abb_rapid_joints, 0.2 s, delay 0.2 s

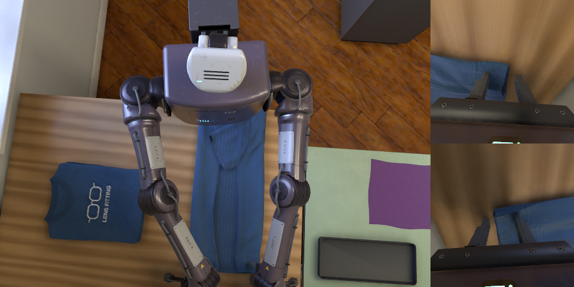R joints 94 -6 -135 30 -70 43 48, 646 -100 820, -5 0 -100, -99 11 5, 46. L joints 91 -3 -140 21 -58 61 35, 668 107 822, -8 -27 -96, 99 -11 -6, 46. Torso joints 650. Base. Camera 361 -26 2074, -14 2 -99, 5 100 1
T_ROB_R: MoveAbsJ [94.3,-6.2,-135.2,29.9,-69.6,42.9,47.9], vmax, fine, tool0;
T_ROB_R: g_MoveTo 45.8;
T_ROB_L: MoveAbsJ [90.5,-3.4,-139.9,20.7,-57.9,61.2,35.4], vmax, fine, tool0;
T_ROB_L: g_MoveTo 46.3;
Set_torso [650.2];
Set_base [0.0,0.0,0.0];

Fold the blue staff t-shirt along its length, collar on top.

T_ROB_R: MoveAbsJ [94.8,-5.0,-133.4,31.9,-70.0,41.0,48.0], vmax, fine, tool0;
T_ROB_L: MoveAbsJ [90.6,-3.3,-139.7,20.8,-58.1,61.2,35.3], vmax, fine, tool0;
Set_base [0.1,0.0,0.0];
